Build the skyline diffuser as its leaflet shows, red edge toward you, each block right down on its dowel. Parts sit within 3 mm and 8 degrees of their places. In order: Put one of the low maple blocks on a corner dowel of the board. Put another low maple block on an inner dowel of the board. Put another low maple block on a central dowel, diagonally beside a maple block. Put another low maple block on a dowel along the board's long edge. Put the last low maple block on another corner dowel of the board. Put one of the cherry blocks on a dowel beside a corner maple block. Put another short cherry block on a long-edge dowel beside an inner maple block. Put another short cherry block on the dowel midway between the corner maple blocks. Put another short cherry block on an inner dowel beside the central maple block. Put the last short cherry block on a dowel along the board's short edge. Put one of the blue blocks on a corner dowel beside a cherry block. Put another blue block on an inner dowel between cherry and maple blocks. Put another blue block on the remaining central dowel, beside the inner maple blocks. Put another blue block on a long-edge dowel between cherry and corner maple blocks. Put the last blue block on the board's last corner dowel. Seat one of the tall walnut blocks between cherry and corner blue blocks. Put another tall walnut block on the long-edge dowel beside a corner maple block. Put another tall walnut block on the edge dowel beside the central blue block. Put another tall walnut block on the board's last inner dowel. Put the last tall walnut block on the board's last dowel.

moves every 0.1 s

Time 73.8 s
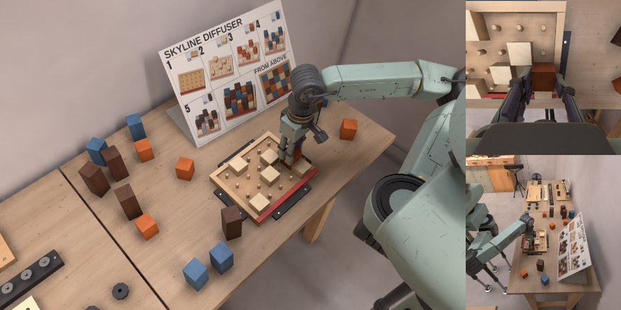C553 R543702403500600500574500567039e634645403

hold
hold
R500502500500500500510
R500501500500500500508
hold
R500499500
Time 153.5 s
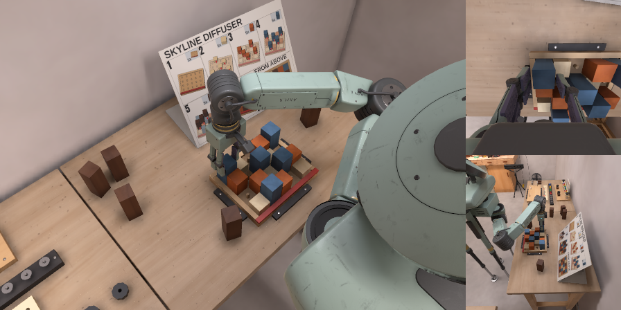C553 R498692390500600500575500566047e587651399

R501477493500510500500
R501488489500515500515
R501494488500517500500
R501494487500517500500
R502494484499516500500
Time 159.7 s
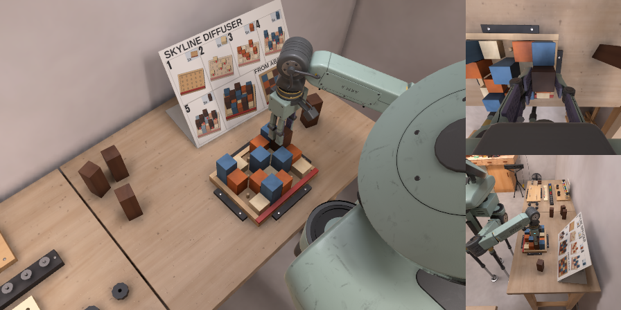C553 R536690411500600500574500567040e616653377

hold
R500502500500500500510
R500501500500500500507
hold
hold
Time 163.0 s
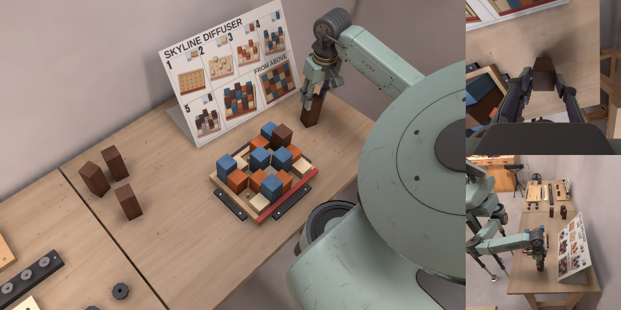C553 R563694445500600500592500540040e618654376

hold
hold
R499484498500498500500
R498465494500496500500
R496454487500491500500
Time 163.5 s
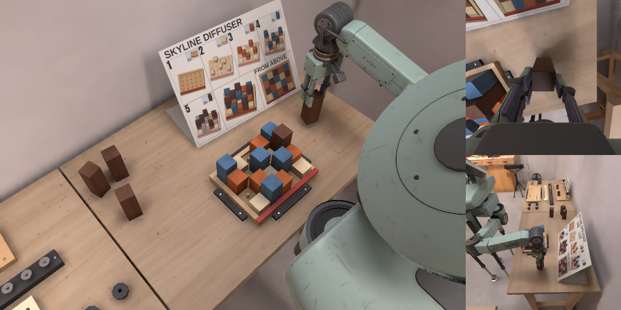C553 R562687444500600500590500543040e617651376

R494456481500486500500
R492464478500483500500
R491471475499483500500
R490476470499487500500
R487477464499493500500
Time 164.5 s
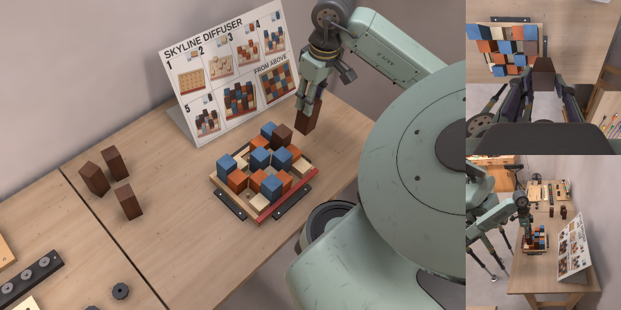C553 R549658407500600502574499568040e619638366

R484498452
R487511460
R490522470e507499488
R494523484e505499490
R497517493e504502495
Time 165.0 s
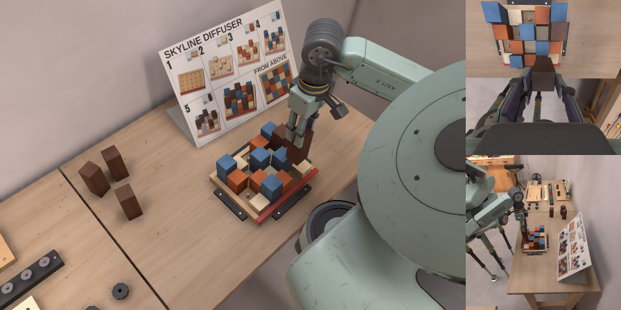C553 R543664389501600501574499568040e621638361

R499509499
R500505500
R500503500
R500502500
hold
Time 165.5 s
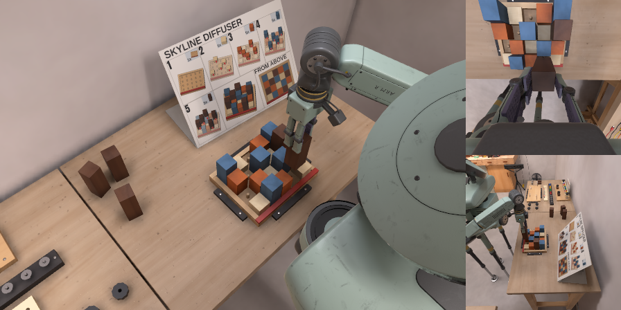C553 R542668388500600500574500567040e622639361

hold
hold
R501502500
R501505500
R500515500
R500525500e504511501
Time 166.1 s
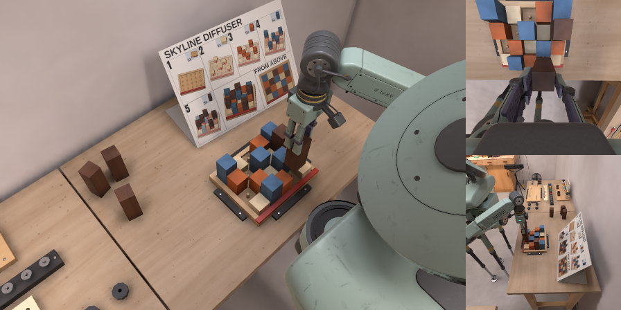C553 R543671388500600500574500567040e623641361

R500532500e506514500
R500534500e506515500
R500529500e504513501
R500521500e504510500
R500515499
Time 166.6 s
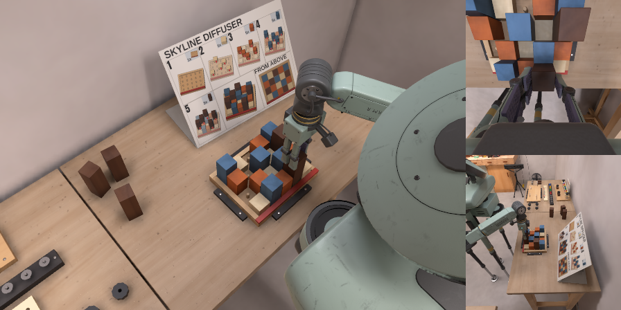C553 R542687388500600500574500567040e626648361

R500513499
R500507500
R500503500499500500500
hold
hold
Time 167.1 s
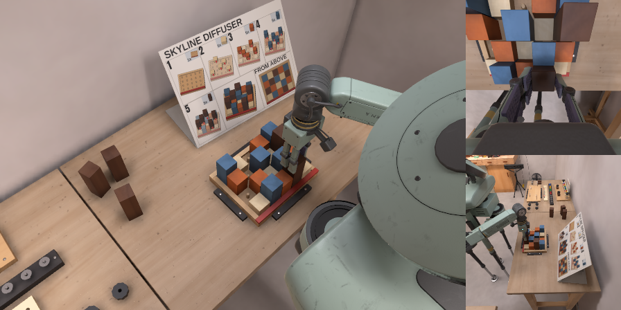C553 R542689388500600501574500567040e626650362

R500502500499500500510
R500501500499500500507
hold
hold
hold
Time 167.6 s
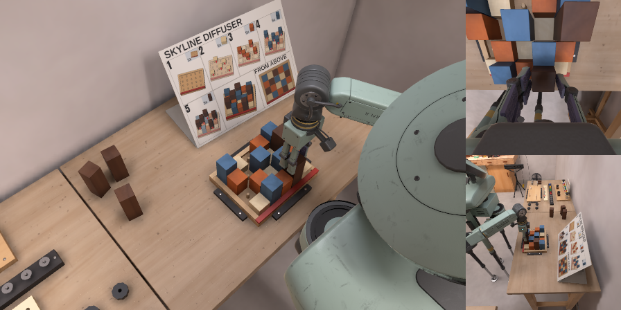C553 R542690388500600500574500567047e626650362

hold
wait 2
R499482500
R495465499500501500515e492479500
R480464495500505500500e482467506
R465475492500509500500e472472521
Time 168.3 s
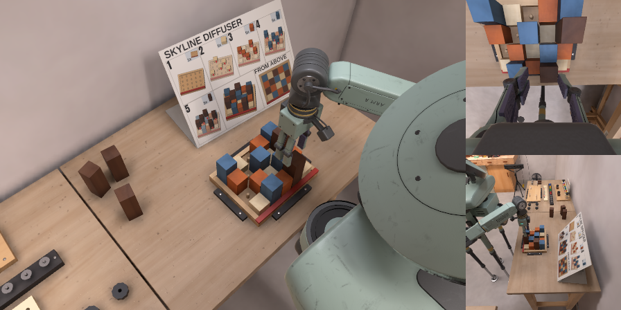C553 R537678387500600500577500563058e623642363

R454486490500512500500e464485538
R451496490500512500500e458499548
R449501489500509500500e454499546
R448502489500505500500e454487532
R449502489500502501500e453488527
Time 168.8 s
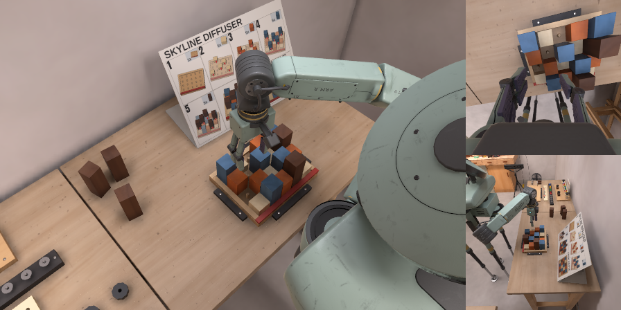C553 R510676382501600500586499551062e600636384

R448501488500501501500e449495529
R449502489e446502529
R448502489e444503525
R449502489e443506521
R448502489e442507517
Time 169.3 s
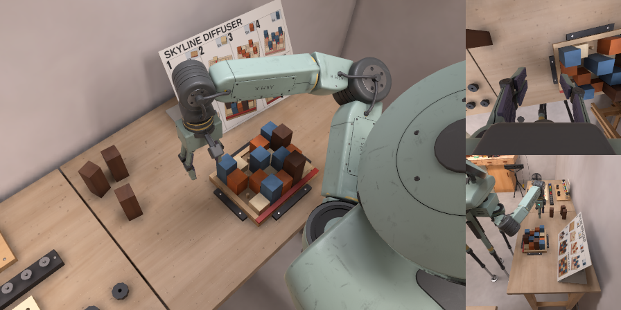C553 R482677376501600500587499550062e570635398

R449503489
R450503489
R449502489e447502501
R448502490e445511502
R448504490
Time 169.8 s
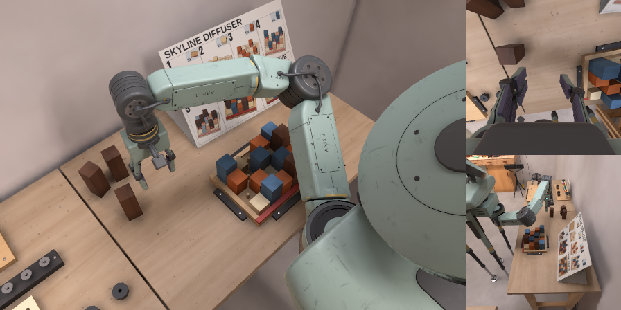C553 R455678371501600500587499550062e540637400

R450506490
R456509491
R463512493
R476513496
R490512498
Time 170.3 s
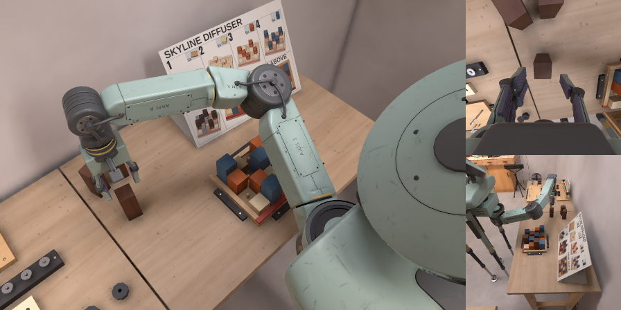C553 R436683367501600500587499550062e520639396

R498507500
hold
hold
hold
hold
R501512501
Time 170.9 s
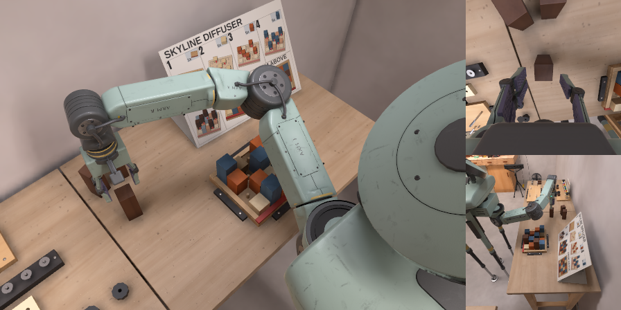C553 R436685367500600500586500550062e519640397

R501522501500499500488
R500524501
R500518501500500500470
R500510500
hold
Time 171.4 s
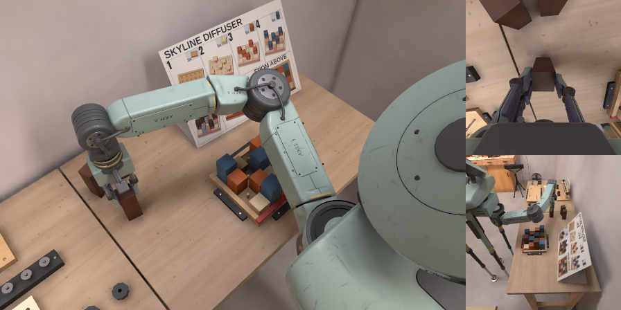C553 R436694367500600500586500551040e520644399

hold
R506485503500498500500
R514469507500495500500
R525462512500492501500
R534467517500489500500
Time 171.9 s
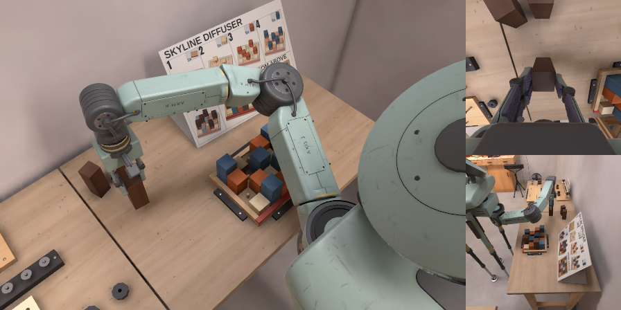C553 R444682371499600500581501558039e526640399

R539475520500489499500
R542479522500490499500
R544482522
R546484523500498499500
R545486522
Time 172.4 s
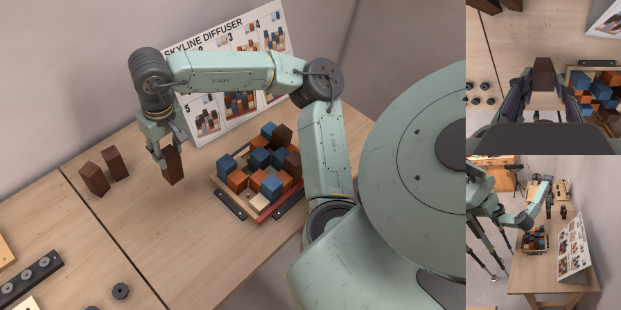C553 R467672382499600500574500567039e548640403

R546485522e544500499
R545485522e544499496
R546485523e548491489
R545485523e545492487
R545486523e542497488
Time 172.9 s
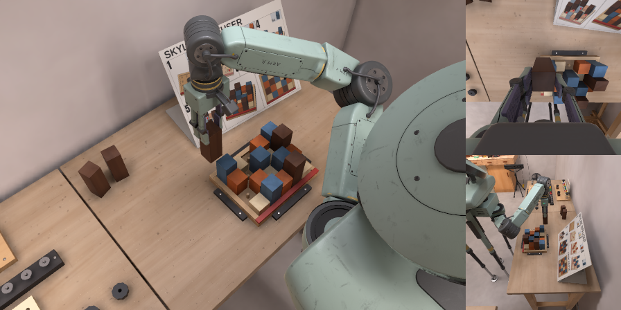C553 R492664394500600500574500567039e572638399

R546488523e544495483
R545493522e541497482
R541501520e536504485
R534510518e533501483
R520514511e522500488
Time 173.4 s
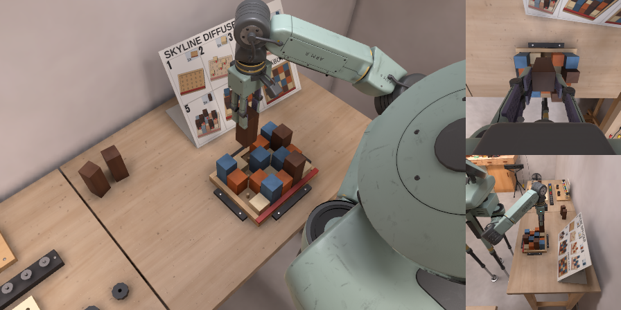C553 R513664404500600500574500567039e593639390

R509512504e511503495
R502509501e504505500
R500505501e501502500
R500502500
R500501499
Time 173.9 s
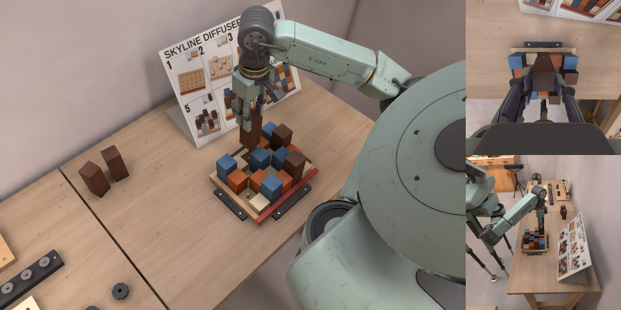C553 R514668405500600500574500567039e596640389

R500501500
hold
hold
hold
R499502500
R499505500
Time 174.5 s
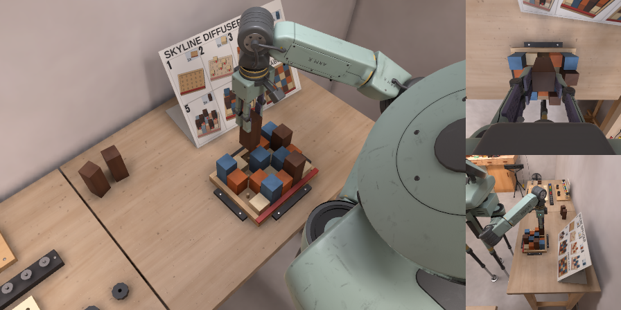C553 R514668405500600500574500567039e596640389

R500515500
R500525500
R500532501
R500534500
R501528500
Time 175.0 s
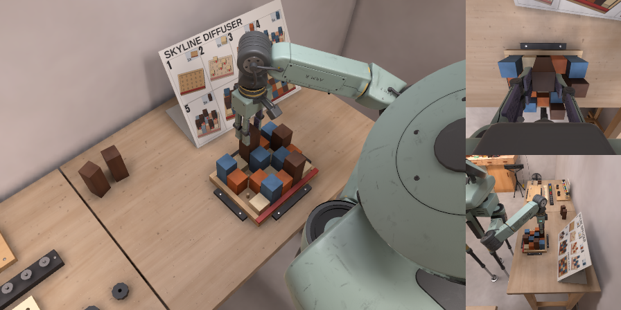C553 R514683405500600500574500567039e599647391

R500521500e505508500
R500515500
R500513499
R500508500
hold
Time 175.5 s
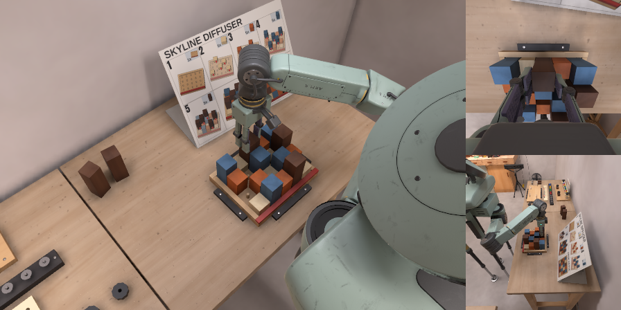C553 R514689405500600500574500567039e600651391

hold
R500502500500500500510
R500501500500500500507
hold
hold
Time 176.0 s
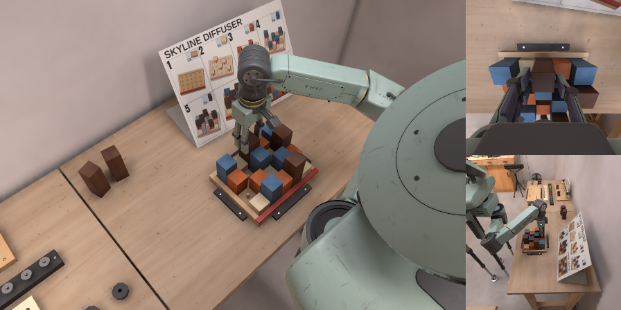C553 R514690405500600500574500567047e600651391

hold
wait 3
R498482500
R492467499500501500503
R474473497500505500500
R456488496499508500500
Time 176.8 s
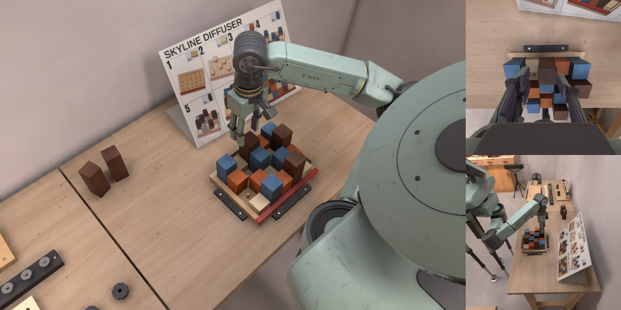C553 R509680404500600500576500565050e595645392

R447497495499508500500
R446499495500507500500e452482512
R447499495
R445500494501502501500
R446500495
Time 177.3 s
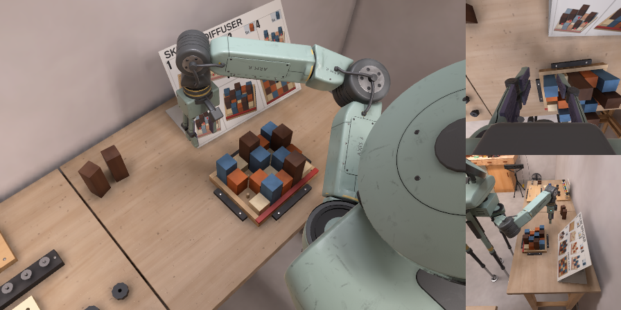C553 R481679402501600500582500557050e568637399

R445499495
R446500495
R447500495
R447500495
R445500494
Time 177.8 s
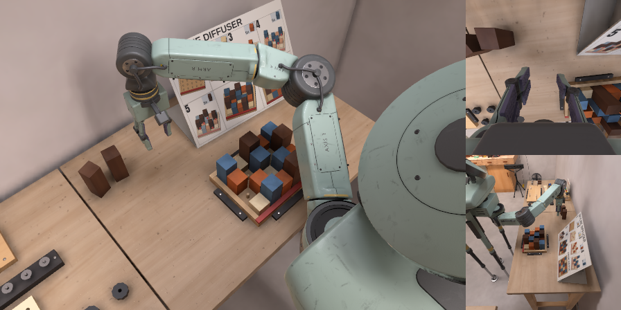C553 R451679400501600499582500557050e539636400

R446502495
R447503495
R451507496
R457511496
R473513498
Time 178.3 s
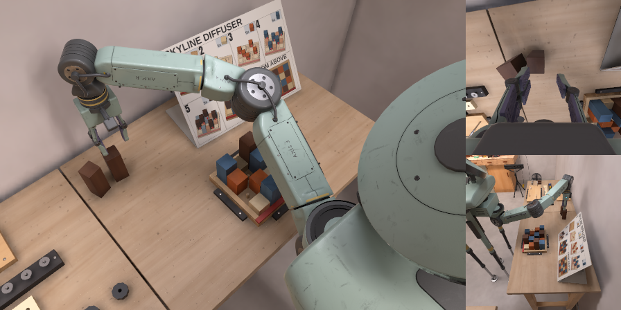C553 R425681397501600499582500557050e513640393

R488512499
R497508501
hold
hold
hold
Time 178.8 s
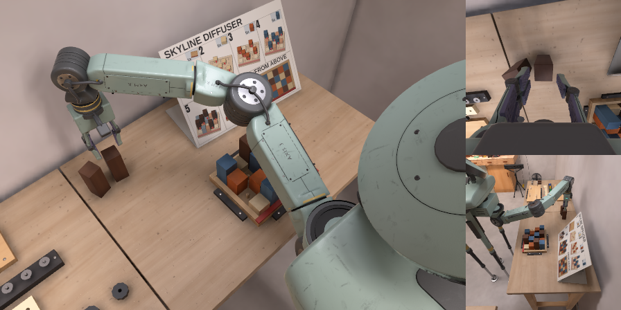C553 R422684397500600500582500557050e510642393

R500511500
R500522500
R500524501e503507505
R501518501500500500480
R501509500
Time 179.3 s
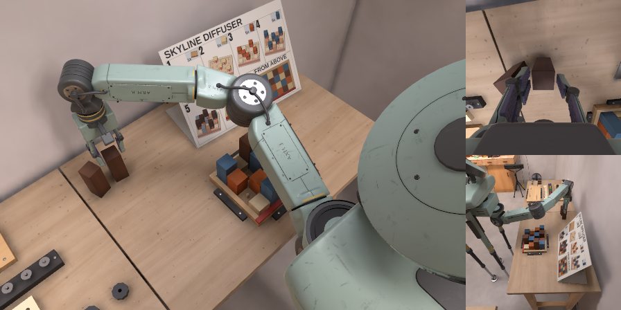C553 R422693397500600500582500557049e512644395

R500504500
hold
hold
R509485499500498500500
R519470499500496500500
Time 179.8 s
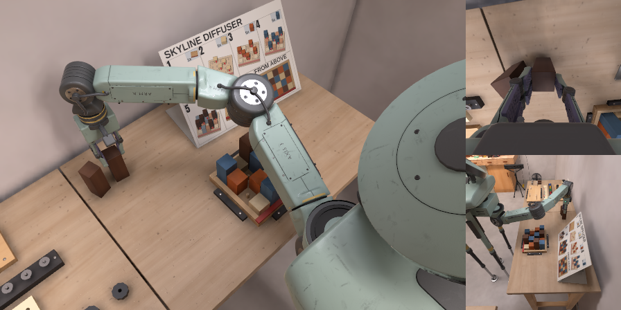C553 R423692397500600500582500558040e513644395

R532465498500494500500
R541470497499493499500
R547476497499493499500
R550480497499495499500
R552481497500497500500
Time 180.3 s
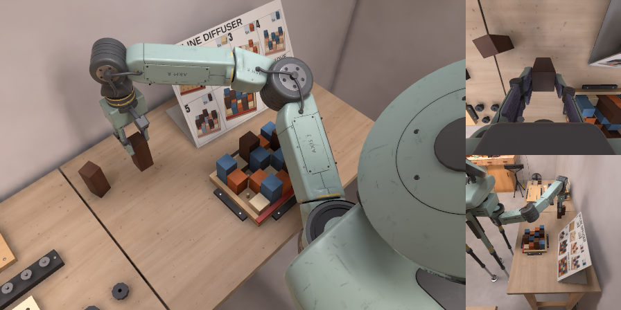C553 R445677395499600500575500566039e533636399

R551483497
R552483497e548491499
R552483497e546492496
R552483496e546495495
R552483496499500499500e545497494
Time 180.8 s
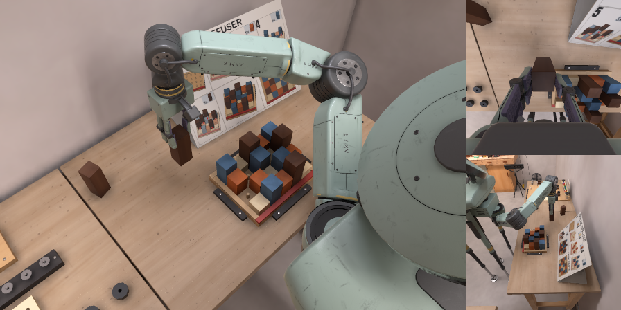C553 R472668393499600501574500567039e560632398

R551484497e544499492
R550484497e543501490
R552485497e543505489
R551486497e541507488
R548490497e538508488
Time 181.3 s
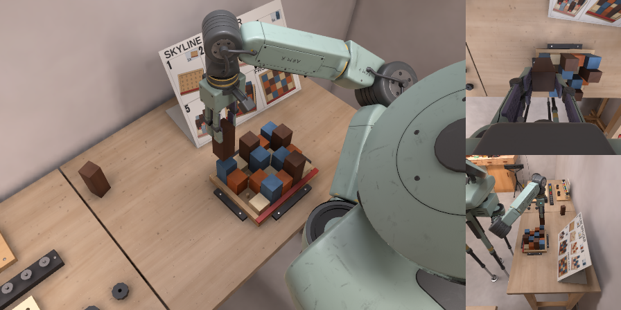C553 R500660391499600501574500567039e584633392

R543495498e534510488
R529501499
R515506499
R505506500
R502504500
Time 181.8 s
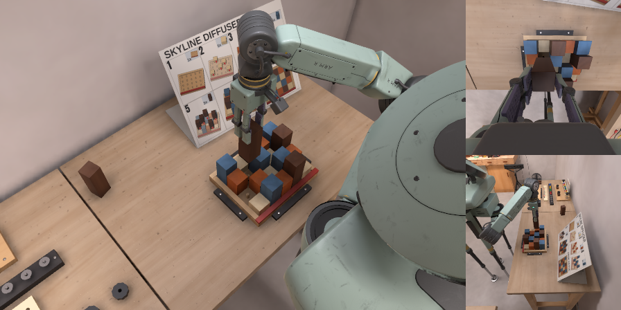C553 R513661390500600500574500567039e595638388

R500502500
R500502500
hold
hold
hold
R500502501
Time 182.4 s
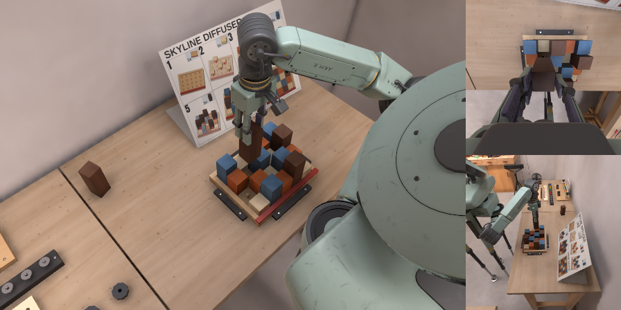C553 R513662390500600500574500567039e595638389

R500506501
R500517501
R500530500e508511501
R500542500e514505494
R500545500e514506494
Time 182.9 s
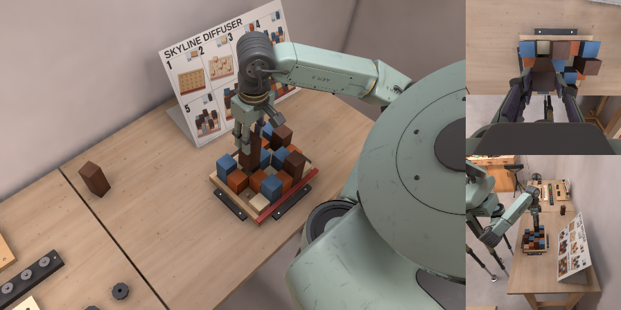C553 R513674390500600500574500567039e599642388

R501539499e509511498
R500527500e505511501
R500520500
R500515500
R500509500
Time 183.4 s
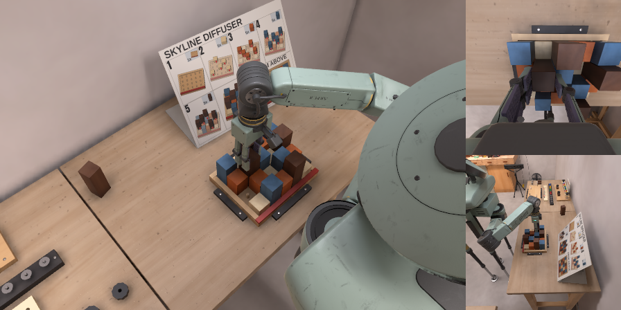C553 R513689390500600500574500567039e602647388

hold
hold
R500502500500500500510
R500501500500500500507
hold
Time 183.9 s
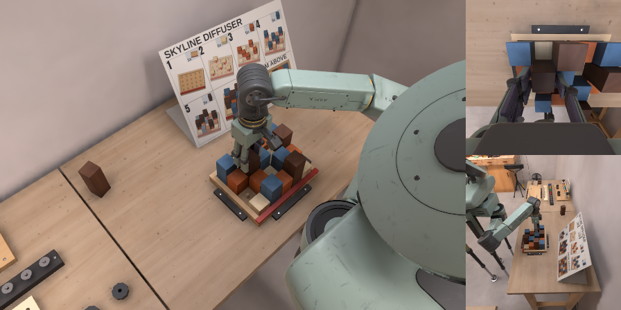C553 R513690390500600500574500567047e602647389

hold
hold
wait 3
R497482500500499500500
R491466500500496500515
R474468498500491500500
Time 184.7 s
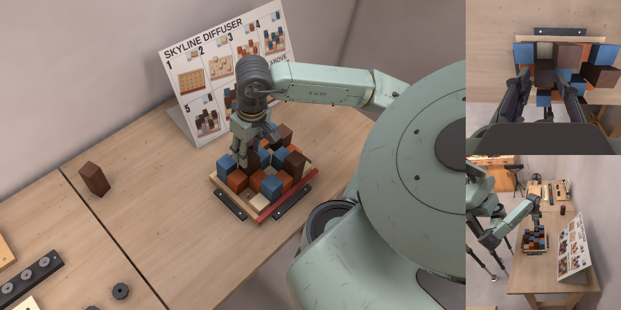C553 R512682390500600500572500569047e599644389

R458481497500485499500e456483518
R449492497500483499500e448486520
R447498496500484500500e448492518
R447500496500490501500e448493514
R447501496e449492509
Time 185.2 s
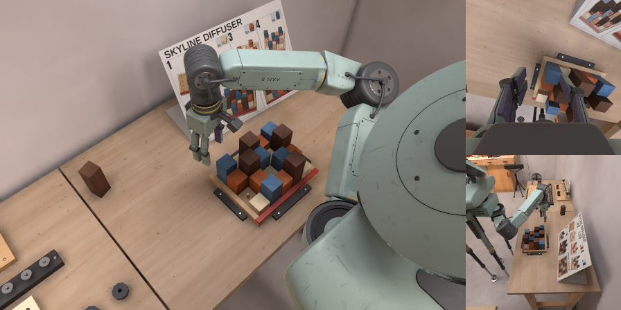C553 R486677389501600499553500585062e573638399

R446501496e449491505
R447501496
R447501496
R446501496e446506501
R446501497e444512500
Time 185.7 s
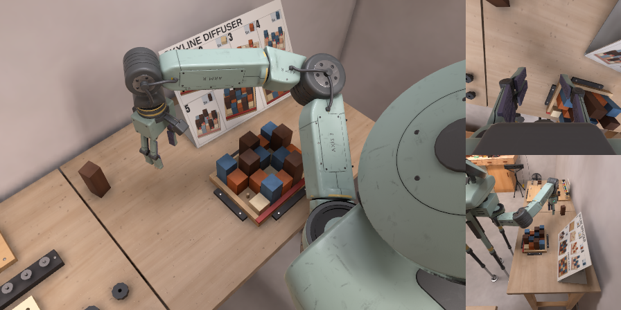C553 R457677387501600499553500585062e544636400

R446502496e445512496
R446502496e447507490
R446502496e448502484
R447503497
R446505497
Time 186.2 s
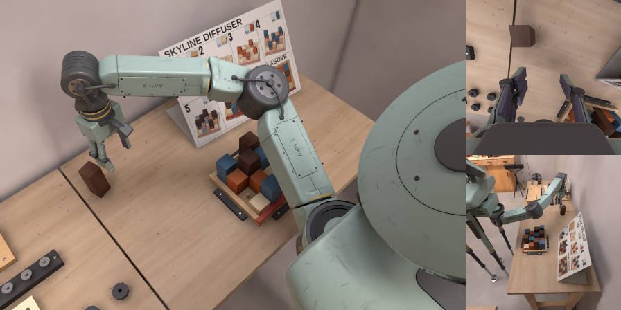C553 R429678385501600499553500585062e515639394

R450509497
R459512497
R475513499501500501500
R489512500
R497508501
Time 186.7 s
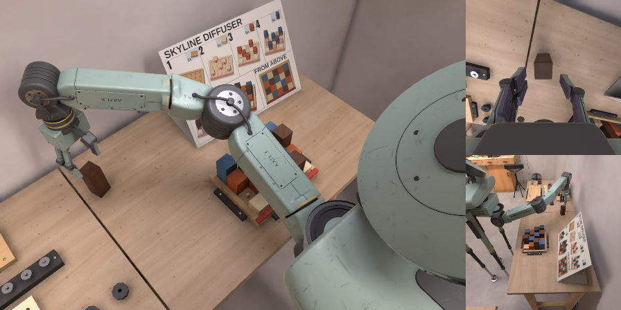C553 R411684384501600499553500585062e498644386

hold
hold
hold
R500511501
R500522501500499500488
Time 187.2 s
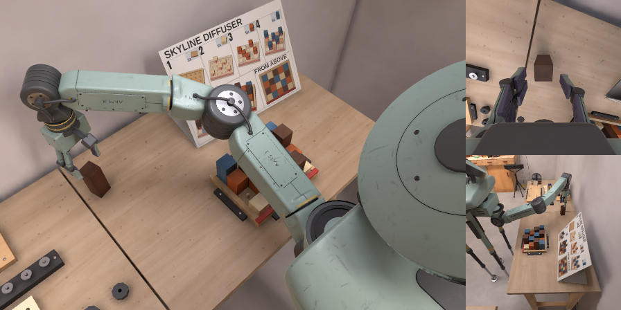C553 R411686384500600500553500585062e499645387

R500524501
R500518500500500500469
R500510500
R500505500
hold
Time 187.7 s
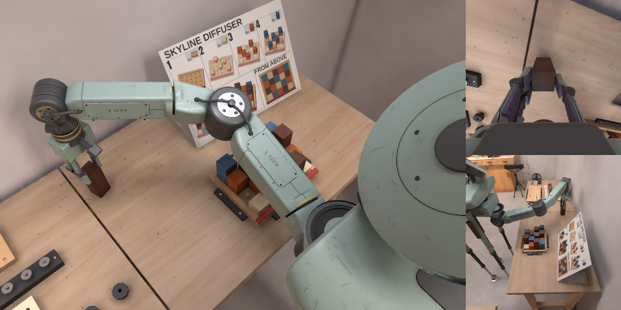C553 R411694384500600500552500585040e499648389

hold
R509486500500503500500
R519471499500507500500
R531466497500511500500
R541471496500515500500
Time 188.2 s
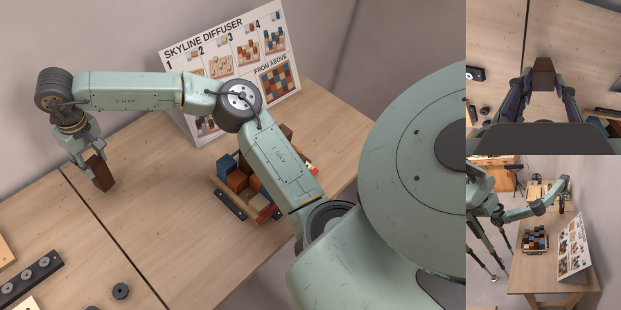C553 R418685384500600501560500580039e506643391

R547477497499516500500
R550481497499513499500
R550484496499508499500
R550485495
R552485496
